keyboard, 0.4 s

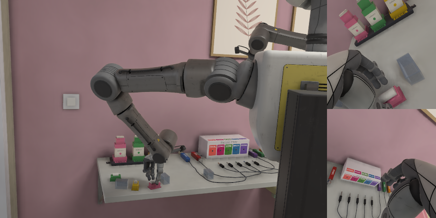R 391 108 1336, 0 100 0, 13 0 99, 104, tips 9 -10 133, 25 112 135, 7 113 135, -11 113 131. L -17 525 1206, 0 100 -1, 54 -1 -84, 37, tips 14 -24 134, 26 -76 136, 7 -78 135, -11 -43 71. Camera 563, 1 17 99, 100 -5 0

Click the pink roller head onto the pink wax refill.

L> f14 x15 thumb 1 -5 0 index 0 8 0 middle 0 6 0
